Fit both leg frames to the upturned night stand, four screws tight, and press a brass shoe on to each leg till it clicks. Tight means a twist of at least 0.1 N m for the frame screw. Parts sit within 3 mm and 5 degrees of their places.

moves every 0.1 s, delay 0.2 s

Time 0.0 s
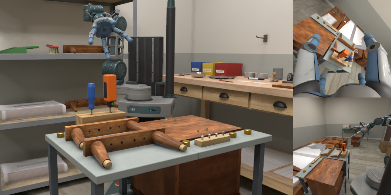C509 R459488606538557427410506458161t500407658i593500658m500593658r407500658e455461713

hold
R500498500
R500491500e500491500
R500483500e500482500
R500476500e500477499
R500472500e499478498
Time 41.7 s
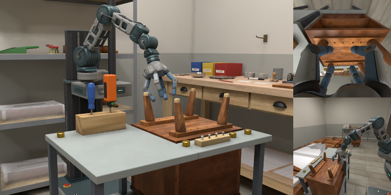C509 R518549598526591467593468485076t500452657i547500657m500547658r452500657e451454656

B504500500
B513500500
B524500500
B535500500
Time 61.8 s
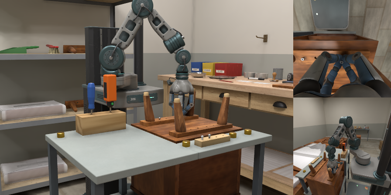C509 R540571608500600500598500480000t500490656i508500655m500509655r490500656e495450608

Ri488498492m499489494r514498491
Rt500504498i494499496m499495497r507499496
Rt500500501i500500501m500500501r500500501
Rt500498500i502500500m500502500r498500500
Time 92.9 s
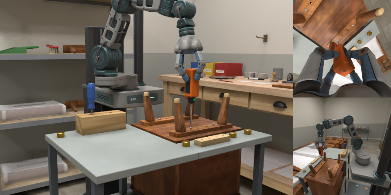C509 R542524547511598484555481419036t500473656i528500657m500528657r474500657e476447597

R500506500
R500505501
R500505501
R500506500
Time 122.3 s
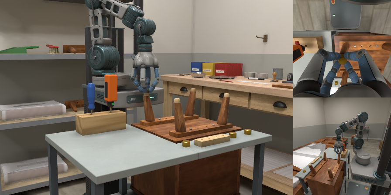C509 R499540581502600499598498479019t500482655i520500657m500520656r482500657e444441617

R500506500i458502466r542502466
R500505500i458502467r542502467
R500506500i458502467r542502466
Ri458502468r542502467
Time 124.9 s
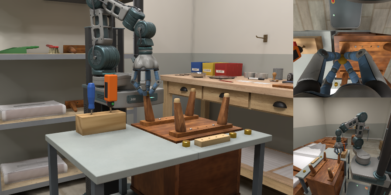C509 R499542581502600499598498479021t500481656i521500657m500521657r481500657e446441616

R505468487497502496500t500490501i509500500m500509500r489500500
R511472475495503492500i507500500
R515479468492503489500i505500501
R516486465489504487500
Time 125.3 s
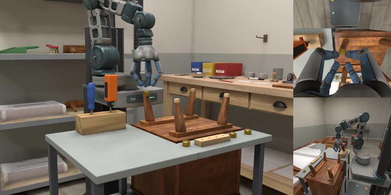C509 R500531577506600496597493477036t500473657i528500657m500527657r474500657e442441619

R517493462487505486500
R519497459488505486500t500499500i501500500
R521502455491506490500
R523506452494507494500
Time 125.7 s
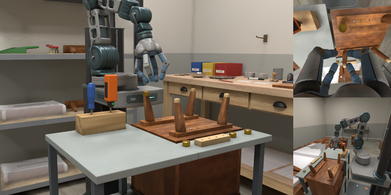C509 R507526561523595479592472474043t500469657i531500658m500531657r469500657e441441620

R525511450497507497500
R524515450498507498500e535504461
R523519452499507499500
R522522454501507500500
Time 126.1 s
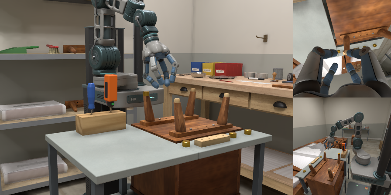C509 R517528540528592471587463468044t500468657i532500657m500531657r469500657e452441611

R522524457506506504500
R520526460510505508500
R517525466513505511500
R516524471514504512500
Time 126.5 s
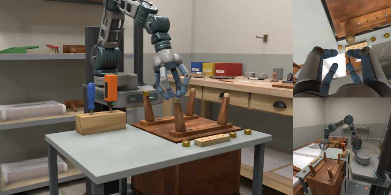C509 R525537521522594474585469458044t500468657i532500657m500531657r469500657e467445592

R515527473514504511500
R513532474513504510500
R509537481508503507500
R506539490503501504500
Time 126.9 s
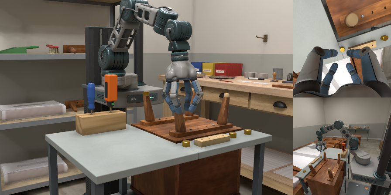C509 R530549509505600494585493448044t500468657i532500657m500531657r469500657e486458572

R502533497
R500526499
R500515500
R500505500500501500500
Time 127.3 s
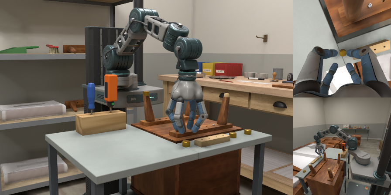C509 R532564505500600500585500447044t500468657i532500657m500531657r469500657e496470561

hold
hold
hold
R501508501
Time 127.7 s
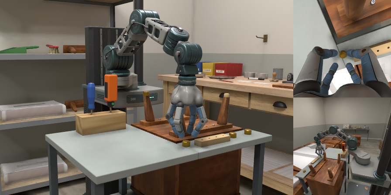C509 R532566505500600500584500446044t500468657i532500657m500531657r469500657e497471560

R502516501499499500500
R502520501
R500517501
R500510501
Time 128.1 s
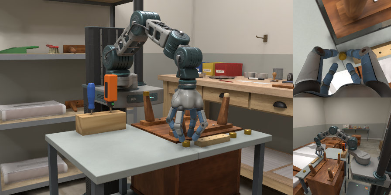C509 R533571505500600500585500447044t500468657i532500657m500531657r469500657e497473560

hold
R500500500
hold
hold
Rt500505500i495500500m500496500r505500500
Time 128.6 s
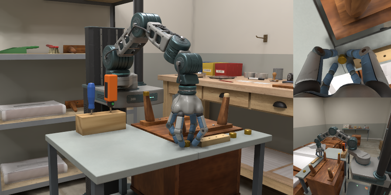C509 R533574506500600499585500447044t500468657i532500657m500531657r469500657e498475559

R500501500
Rt500505500i495500500m500496500r505500500
Rt500505500i495500500m500496500r505500500
Rt500505500i495500500m500496500r505500500
Rt500505500i495500500m500496500r505500500
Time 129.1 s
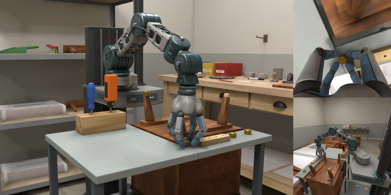C509 R533575506500600499585500447035t500473657i527500657m500528657r473500657e498475559

Rt500505500i495500500m500496500r505500500
R500498500t500505500i495500500m500496500r505500500
R500486500t500501500i499500500m500501500r501500500
R500473500t500511494i482500490m500483491r518500490
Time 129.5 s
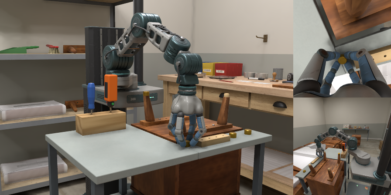C509 R533575506500600499585500447025t500479657i522500658m500523657r478500658e498475559

R500461501t500522486i466500477m500466478r534500477e491485510
R499455503499500499500t500529480i456500465m500457467r544500465
R497453512497500497500i458500467m500458469r542500467
R496455522494500495500t500527482
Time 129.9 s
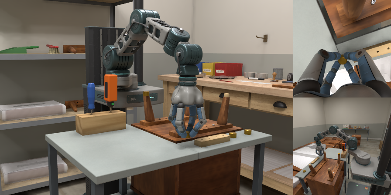C509 R533565506500600499585500447020t500482656i520500657m500521656r481500657e496470561

R494459531495500496500
R493463536
R493468539501500501500
R493472541503500502500
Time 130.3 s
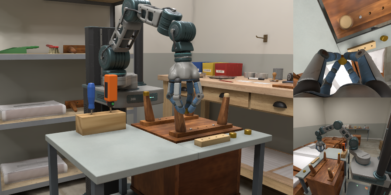C509 R531546514505600492585491447019t500483656i519500656m500521656r481500657e488457574

R493480538505500503500
R494489532506500504500
R497502522505500504500
R499510513503500503500
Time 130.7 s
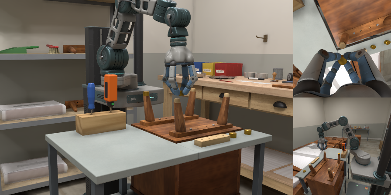C509 R529534530504600494585494447019t500483656i519500656m500521656r481500657e481448586

R499509506
hold
R500500500501500500500
hold
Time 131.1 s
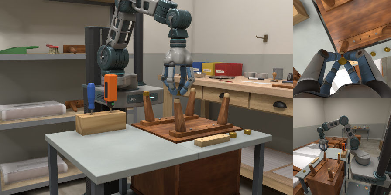C509 R528536537500600499585500447019t500483656i519500656m500521656r481500657e481447587

hold
R500504500499500500500
R499509500498500500500t500526483i458501467m500458468r542501467
R499511500
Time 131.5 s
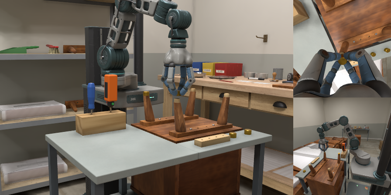C509 R528536537500600500585500447019t500483656i519500656m500521656r481500657e481447587

R499510500499500499500
R500509500
R500508500
R500507500
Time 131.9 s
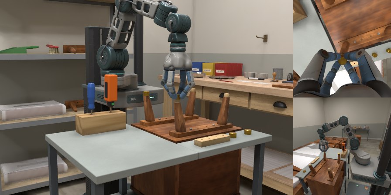C509 R527540537500600498585499447019t500483656i519500656m500521656r481500657e481448587

R500506500
R500505500
R500506500
hold
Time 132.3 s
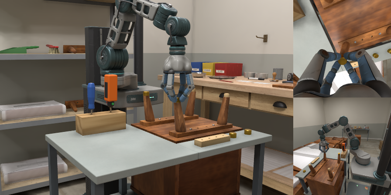C509 R527542537501600497585498447019t500483656i519500656m500521656r481500657e482448586

hold
R500503500i458501467r542501466
R500501500i458501467r542501466
R500499500i458501467r542501466
R500498500i458501467r542501466
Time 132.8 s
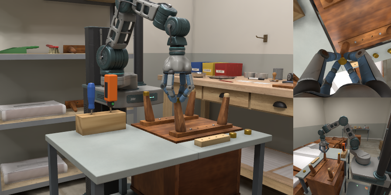C509 R527542537501600497585498447019t500483656i519500656m500521656r481500656e482448586

Ri458501467r542501466
Ri458501467r542501466
R501498500i458501467r542501466
Ri458501467r542501466
Ri458502467r542502466
Ri458502467r542502466
Ri458502467r542502466
Rt500514493i476501486m500476487r524501486
R500497500t500501500i499500500m500501500r499500500
R500490500t500498500i502500500m500502500r498500500
R501478500t500496500i504500500m500504500r496500500
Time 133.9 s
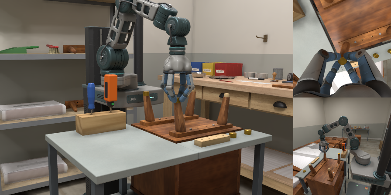C509 R527542537500600498585498447020t500482656i519500657m500521656r481500657e482448586

R506472500498499499500t500490499i509500499m500509499r491500499
R513478500496497496500t500490500i509500500m500507500r491500500
R522488500493496493500t500492501m500505501
R528496500490496489500m500502501
